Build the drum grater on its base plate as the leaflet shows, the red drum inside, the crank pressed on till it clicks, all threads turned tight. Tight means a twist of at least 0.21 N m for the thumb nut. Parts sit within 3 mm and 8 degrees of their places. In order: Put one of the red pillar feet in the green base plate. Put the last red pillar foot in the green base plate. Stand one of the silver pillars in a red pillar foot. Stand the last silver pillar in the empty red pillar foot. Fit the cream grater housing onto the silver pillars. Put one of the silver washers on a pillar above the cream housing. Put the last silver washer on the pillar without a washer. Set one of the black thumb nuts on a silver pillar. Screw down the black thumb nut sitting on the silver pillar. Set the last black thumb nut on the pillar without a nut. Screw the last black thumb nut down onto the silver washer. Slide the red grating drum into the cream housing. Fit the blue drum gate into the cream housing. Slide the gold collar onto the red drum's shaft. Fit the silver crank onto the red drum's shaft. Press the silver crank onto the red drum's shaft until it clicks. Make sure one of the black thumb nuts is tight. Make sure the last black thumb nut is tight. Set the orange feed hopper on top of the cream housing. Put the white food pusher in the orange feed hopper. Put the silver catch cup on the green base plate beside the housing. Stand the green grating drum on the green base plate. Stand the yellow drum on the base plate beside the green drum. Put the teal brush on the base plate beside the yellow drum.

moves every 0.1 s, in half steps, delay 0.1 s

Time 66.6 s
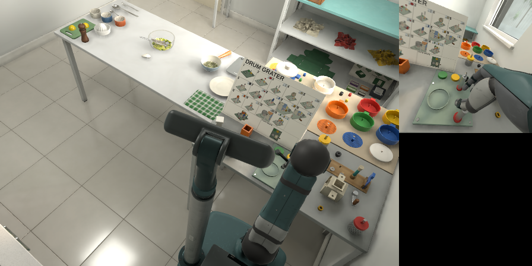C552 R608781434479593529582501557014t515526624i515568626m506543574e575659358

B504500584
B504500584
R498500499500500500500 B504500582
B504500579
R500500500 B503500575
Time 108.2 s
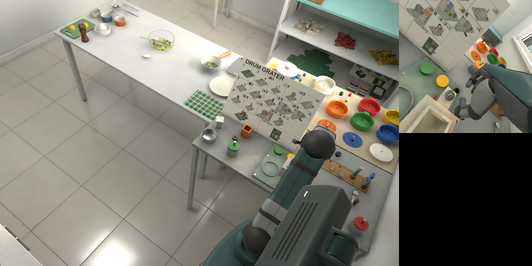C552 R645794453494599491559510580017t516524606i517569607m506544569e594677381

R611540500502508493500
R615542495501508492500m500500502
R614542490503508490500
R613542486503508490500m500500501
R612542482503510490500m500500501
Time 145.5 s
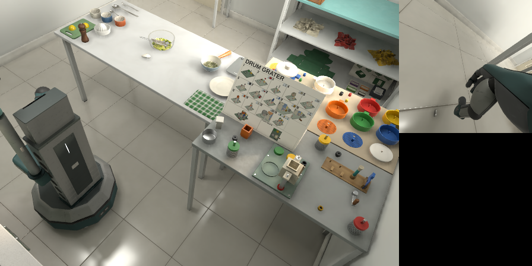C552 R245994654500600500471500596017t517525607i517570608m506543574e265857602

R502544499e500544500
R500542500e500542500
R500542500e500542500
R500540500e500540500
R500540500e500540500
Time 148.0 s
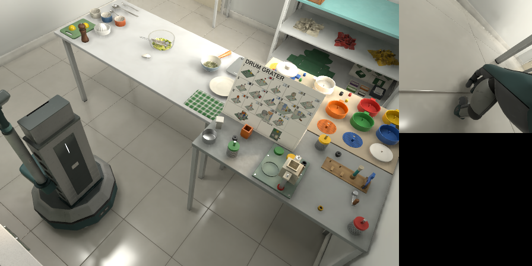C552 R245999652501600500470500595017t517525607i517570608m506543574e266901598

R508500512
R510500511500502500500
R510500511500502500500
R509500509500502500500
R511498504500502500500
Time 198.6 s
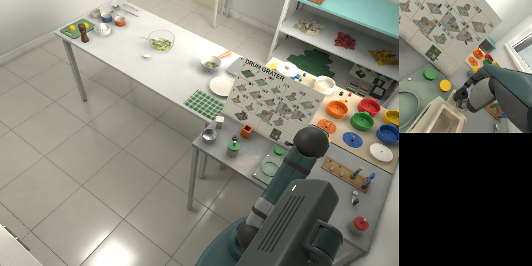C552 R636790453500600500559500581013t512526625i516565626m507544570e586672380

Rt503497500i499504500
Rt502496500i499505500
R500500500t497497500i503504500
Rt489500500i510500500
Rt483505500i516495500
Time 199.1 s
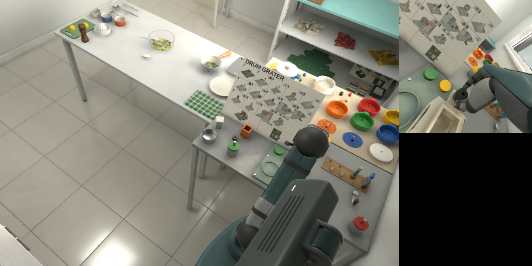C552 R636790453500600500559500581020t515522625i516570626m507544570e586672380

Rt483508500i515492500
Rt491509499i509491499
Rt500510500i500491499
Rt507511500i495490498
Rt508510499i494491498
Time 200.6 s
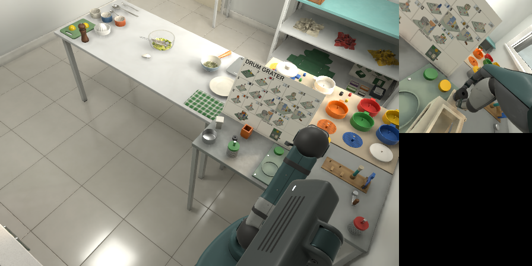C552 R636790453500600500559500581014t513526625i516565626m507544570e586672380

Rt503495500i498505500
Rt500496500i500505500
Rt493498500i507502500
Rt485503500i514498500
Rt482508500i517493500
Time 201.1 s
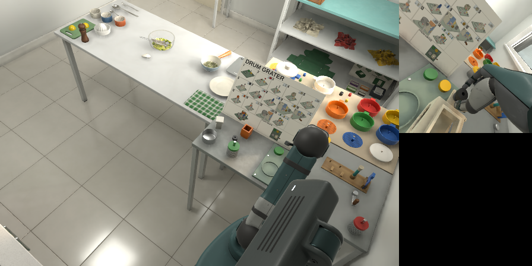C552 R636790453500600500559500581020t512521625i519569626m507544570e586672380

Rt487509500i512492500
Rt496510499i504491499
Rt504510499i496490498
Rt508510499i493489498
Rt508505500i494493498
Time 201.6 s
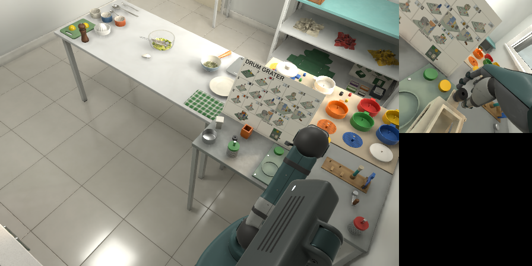C552 R636790453500600500559500581003t499533624i531559625m507544570e586672380

Rt508504500i495494498
Rt509504500i494495498
Rt511504499i494495497
Rt512504499i493495498
Rt512505498i492495497
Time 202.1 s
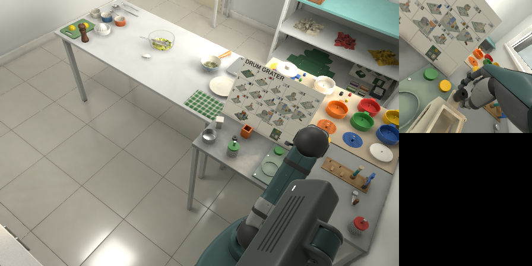C552 R636790453500600500559500581008t503530625i526562626m507544570e586672380

Rt512506498i492494498
Rt511508498i493493498
Rt510509498
Rt505499500i498502500
Rt503496500i499504500
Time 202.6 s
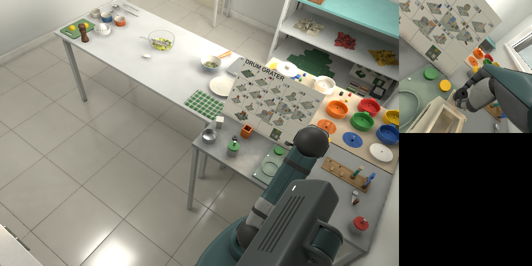C552 R636790453500600500559500581014t515526625i515565626m507544570e586672380

Rt501495500i499505500
R500500500t496497500i504503500
Rt488501500i512500500
Rt483506500i517494500
Rt484509500i515492500
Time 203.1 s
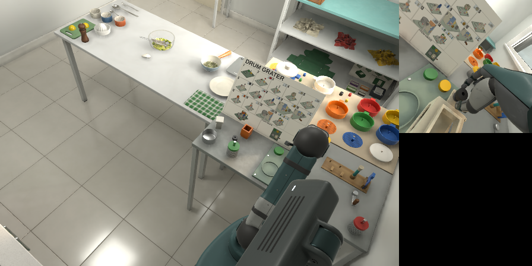C552 R636790453500600500559500581019t509522625i522569626m507544570e586672380

Rt492509499i507491499
Rt501510499i498491498
Rt507511500i494490498
Rt509506500i494492498
Ri495494498
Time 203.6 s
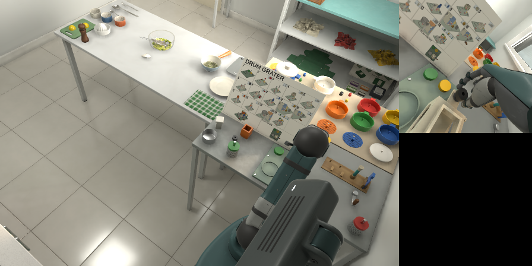C552 R636790453500600500559500581003t499533625i531559625m507544570e586672380

Rt509504500i495494498
Rt509504499i494495497
Rt511504499i493495498
Rt512504498i492495497
Rt512505498i492494498
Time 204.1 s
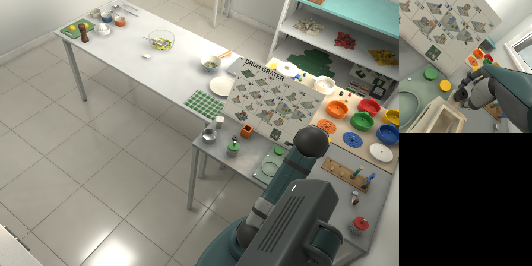C552 R636790453500600500559500581009t505529625i525562626m507544570e586672380

Rt512507498i493493498
Rt510509498i495492498
Rt506500500i496501500
Rt504497500i498503500
Rt503495500i499505500
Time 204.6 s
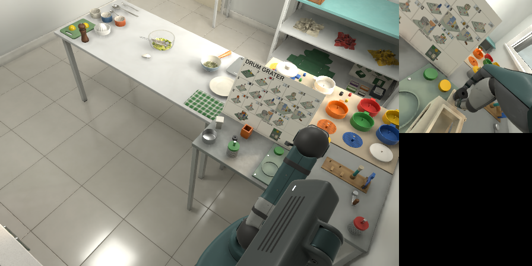C552 R636790453500600500559500581015t515525625i515566626m507544570e586672380

Rt499496500i502504500
Rt490499500i508501500
Rt483504500i515496500
Rt482508500i516492500
Rt489509499i510492499
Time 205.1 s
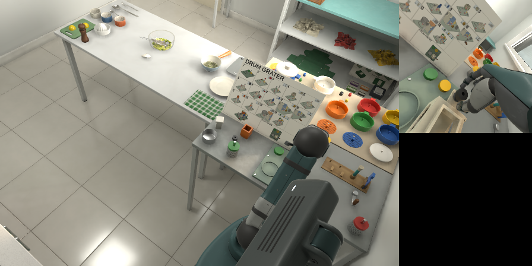C552 R636790453500600500559500581018t505523625i526568626m507544570e586672380

Rt498510500i502491499
Rt506511499i496490498
Rt508510500i494490498
Rt508505500i495493498
Rt508504500i494494498
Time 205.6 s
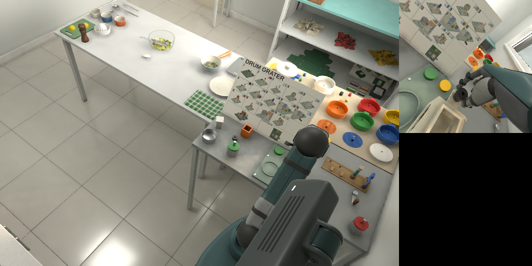C552 R636790453500600500559500581003t500533625i531558626m507544570e586672380

Rt510504499i494495497
Rt511504499i493495498
Rt511504498i492495497
Rt512505498i492495497
Rt512507498i492494497
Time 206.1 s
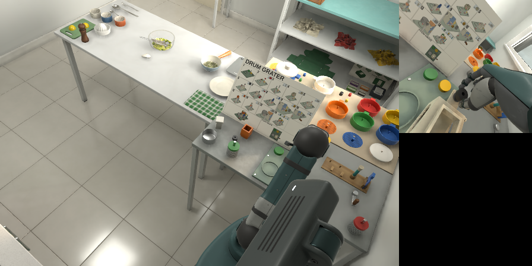C552 R636790453500600500559500581010t506528625i523563626m507544570e586672380

Rt511508498i494492498
Rt509509498i497492498
Rt504498499i498502500
Rt502495500i499505500
Rt501495500
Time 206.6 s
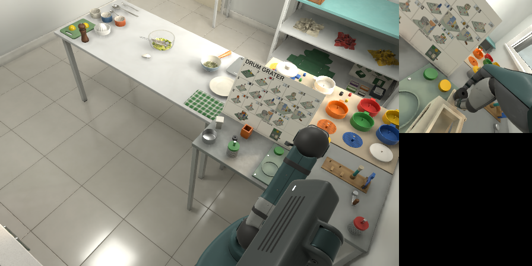C552 R636790453500600500559500581015t515525624i515566626m507544570e586672380

Rt494498500i505503500
Rt487502500i513498500
Rt482507500i517493500
Rt486509500i513491500
Rt494509500i505491500
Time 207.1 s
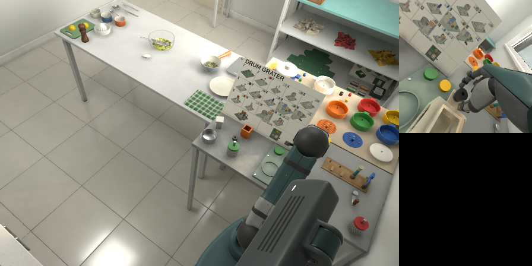C552 R636790453500600500559500581015t501525625i529566626m507544570e586672380

Rt503510500i498491499
Rt508511499i494490497
Rt509506500i495493498
Ri495494498
R500500500t508504500i494495498
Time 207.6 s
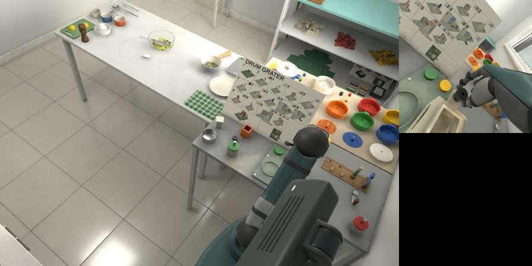C552 R636790453500600500559500581003t500533625i530559626m507544570e586672380

Rt509504499i493495497
Rt511504498i492495497
Rt512505498i492495497
Rt513506498i493494498
Rt512508498i494493498
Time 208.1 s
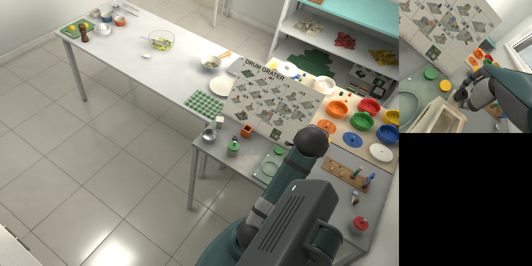C552 R636790453500600500559500581011t507527625i521564626m507544570e586672380

Ri496492498
Rt505499500i497501500
Rt503496500i498504500
Rt502495500i499505500
Rt498497500i503504500
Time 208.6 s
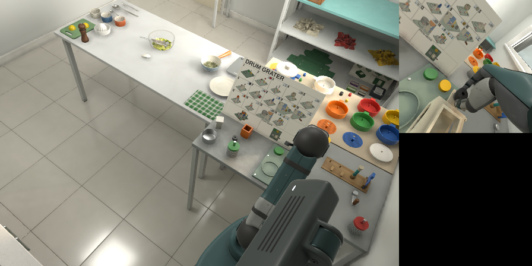C552 R636790453500600500559500581017t516523625i515567626m507544570e586672380

Rt489500500i510500500
Rt483505500i516495500
Rt483509500i515492500
Rt491509499i509491499
Rt500510500i500491499
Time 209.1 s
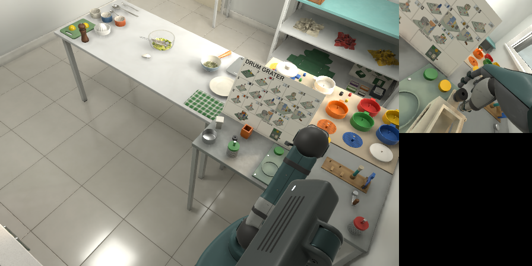C552 R636790453500600500559500581012t498526625i532564626m507544570e586672380

Rt507510499i495490498
Rt508510499i494491498
Rt508505500i495494498
Rt508504500i494494498
Rt510503500i494495498
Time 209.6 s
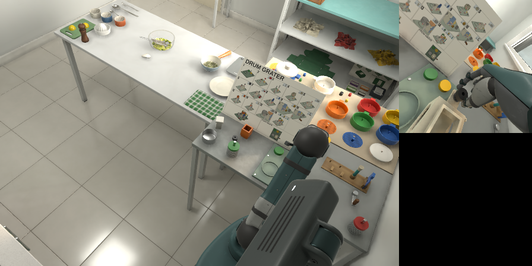C552 R636790453500600500559500581004t500533625i530559626m507544570e586672380

Rt511504499i493495498
Rt512504498i492495497
Rt512505498i492494497
Rt512507498i493493497
Rt511508498i495492498
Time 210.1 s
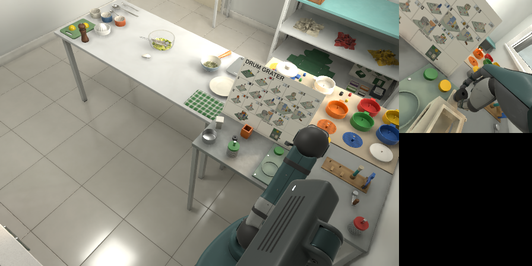C552 R636790453500600500559500581012t509527625i520564626m507544570e586672380

hold
Rt504498500i498503500
Rt503495500i499505500
Rt500495500i501505500
Rt493498500i507502500
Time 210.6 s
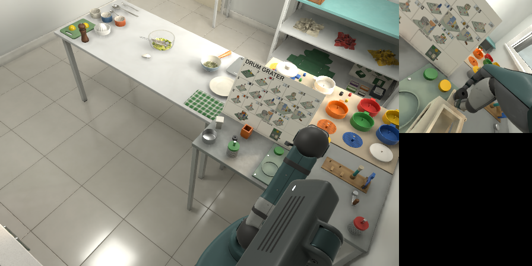C552 R636790453500600500559500581018t516523625i515568626m507544570e586672380

Rt485503500i514497500
Rt482508500i516493500
Rt487509500i511492500
Rt496510499i504491499
Rt505511499i497490498
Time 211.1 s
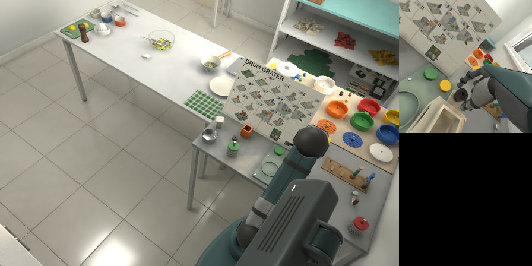C552 R636790453500600500559500581010t497528625i532563626m507544570e586672380

Rt508510499i494490497
Rt508505500i494493498
Rt508504500i494494498
Rt509503500i494495498
Rt510504499i493495498
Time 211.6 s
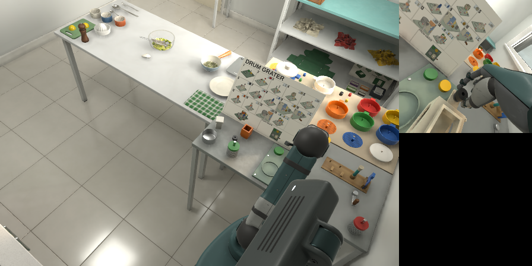C552 R636790453500600500559500581005t501532625i529559626m507544570e586672380

Rt511504499i493495498
Rt512505498i492495497
Rt512507498i493494497
Rt511508498i493493498
Rt509509498
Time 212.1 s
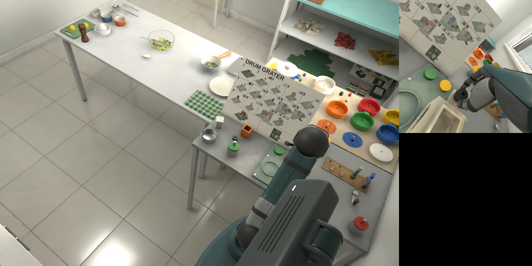C552 R636790453500600500559500581013t511526625i519565626m507544570e586672380

Rt505499500i497501500
Rt503496500i499504500
R500500500t502495500i500505500
Rt496497500i504504500
Rt488501500i512500500
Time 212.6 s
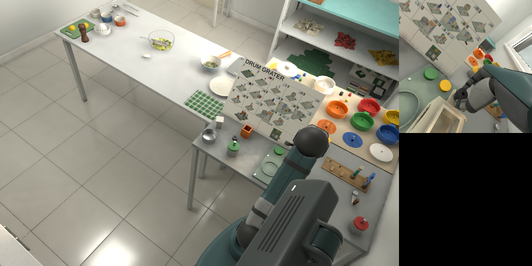C552 R636790453500600500559500581019t516522625i515569626m507544570e586672380

Rt482506500i516494500
Rt484509500i515492500
Rt492509499i507491499
Rt502510499i499490498
Rt508511499i494489498
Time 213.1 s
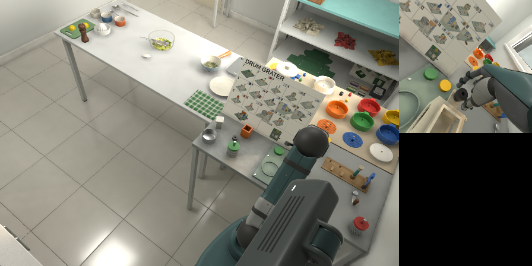C552 R636790453500600500559500581007t497530625i533561626m507544570e586672380

Rt509506500i494492498
Ri495494498
Rt508504500i494495498
Rt509504499i493495497
Rt511504499i493495498
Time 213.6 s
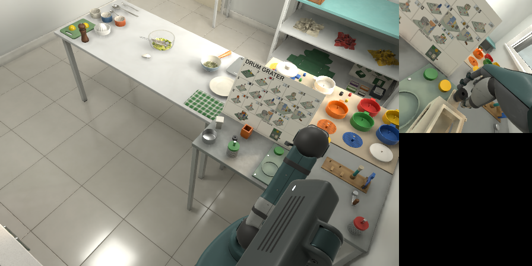C552 R636790453500600500559500581005t502531625i529560626m507544570e586672380

Rt512505498i492495497
Rt512506498i492494497
Rt512507498i493493498
Rt510508498
Rt506499500i497501500
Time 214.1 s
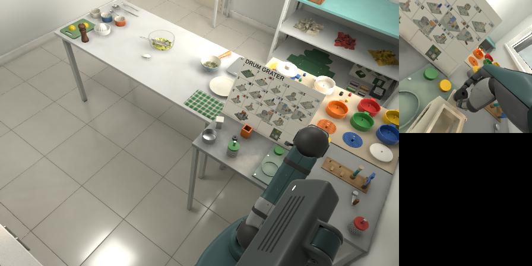C552 R636790453500600500559500581013t512526625i517565626m507544570e586672380

Rt503497500i498503500
Rt502495500i498505500
Rt498496500i501504500
Rt491499500i509501500
Rt484504500i515496500
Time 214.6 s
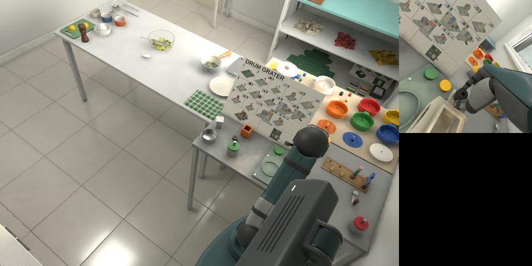C552 R636790453500600500559500581020t515521625i515570626m507544570e586672380

Rt483509500i517492500
Rt489509499i510491499
Rt498510500i502491499
Rt505511499i495490498
Rt508510499i494490498
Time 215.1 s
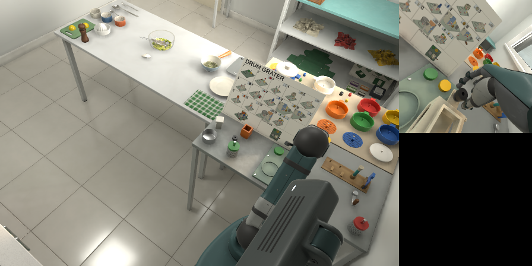C552 R636790453500600500559500581005t498531625i532559625m507544570e586672380

Rt508505500i494493498
Rt509504500i495494498
Rt510503500i494495498
Rt511504499i493495497
Rt512504498i492495497
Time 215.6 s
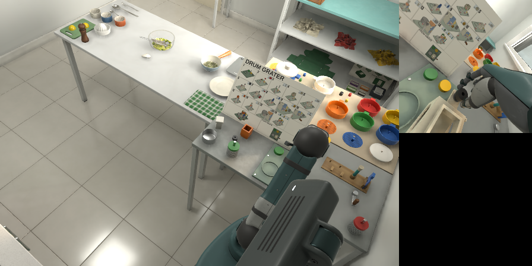C552 R636790453500600500559500581006t502531625i528561626m507544570e586672380

Rt512505498i492494497
Rt512507498i493493498
Rt511508498i494492498
hold
Rt504498500i497502500
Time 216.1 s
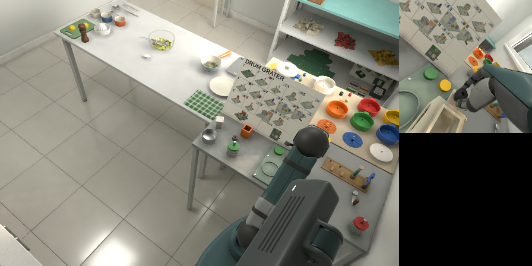C552 R636790453500600500559500581013t513526625i516565626m507544570e586672380

Rt503495500i499505500
Rt501495500
R500500500t494497500i505503500
Rt486502500i513498500
Rt482507500i517494500
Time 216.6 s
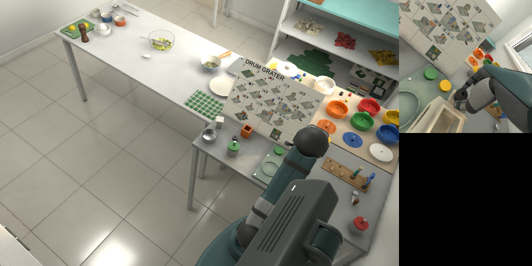C552 R636790453500600500559500581021t513521625i517570626m507544570e586672380

Rt486510500i513491500
Rt494510500i505491499
Rt503511499i497490498
Rt508511499i494490497
Rt509506500i495493498
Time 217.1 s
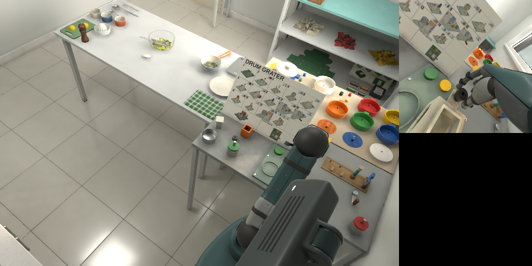C552 R636790453500600500559500581003t499533625i531559625m507544570e586672380

Ri495494498
Rt509503500i494494498
Rt510504499i493495498
Rt511504498i492495497
Rt512505498i492495497
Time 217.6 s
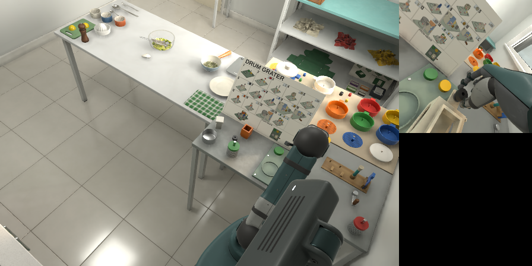C552 R636790453500600500559500581008t503530625i526561626m507544570e586672380

Rt512506498i493494497
Rt511508498i494493498
Rt510509498
Rt506499500i497501500
Rt503496500i498504500
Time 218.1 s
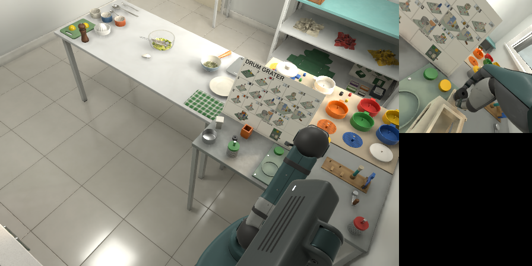C552 R636791453500600500559500581013t514526625i516565626m507544570e587672380

Rt502495500i499505500
Rt497497500i503504500
Rt489500500i510500500
Rt483505500i515495500
Rt483509500i515492500
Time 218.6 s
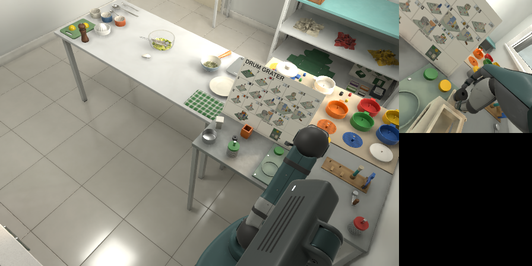C552 R636790453500600500559500581020t510522625i521569626m507544570e586672380

Rt491509500i509491500
Rt500510500i501491499
Rt507511500i495490498
Rt508510499i494490497
Rt508505499i494493498
